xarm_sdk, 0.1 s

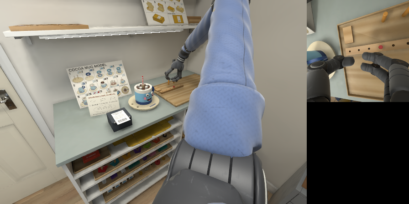R 506 -1073 121, 35 11 -93, -57 -76 -30, 16, tips 0 -20 158, 15 19 160, -15 18 160. Base. Head -60 32. Camera 98 -88 560, 43 -73 -53, -86 -51 0
arm.set_servo_cartesian([505.9, -1072.8, 120.6, -161.9, -11.9, -40.9])
arm.set_gripper_position(90)
arm.move_thumb(0.0, -19.8, 158.2)
arm.move_index(15.2, 19.2, 160.1)
arm.move_middle(-15.2, 18.3, 159.9)
base.move(0.0, 0.0, 0.0)
head.move(-59.6, 31.7)

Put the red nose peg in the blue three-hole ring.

arm.set_servo_cartesian([502.5, -1094.0, 108.8, -168.2, -7.6, -43.6])
arm.move_thumb(0.0, -20.4, 158.4)
arm.move_index(15.2, 19.5, 160.2)
arm.move_middle(-15.2, 18.5, 160.0)
base.move(0.2, 0.0, 0.0)
